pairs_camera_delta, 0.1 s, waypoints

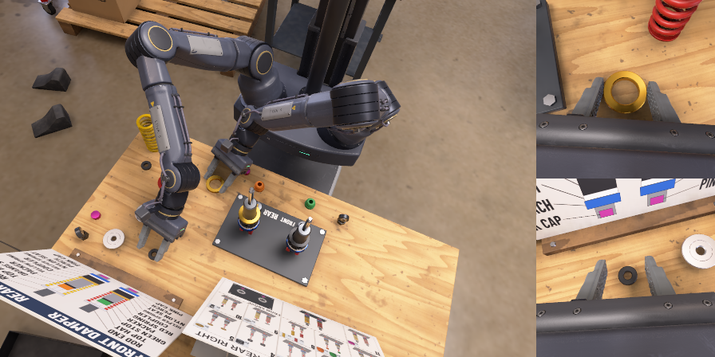R -300 182 852, -44 83 35, -83 -52 18, 48. L -156 11 991, -55 76 35, -73 -64 25, 55. Base. Camera 916, 8 -45 -89

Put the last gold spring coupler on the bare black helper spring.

R: position x=-1 y=+0 z=+0 | L: position x=+0 y=+0 z=+0 rotation rx=-0.1 ry=-0.1 rz=+0.1 grip=-13 | base forward=+0 left=+0 turn_left=-0.1
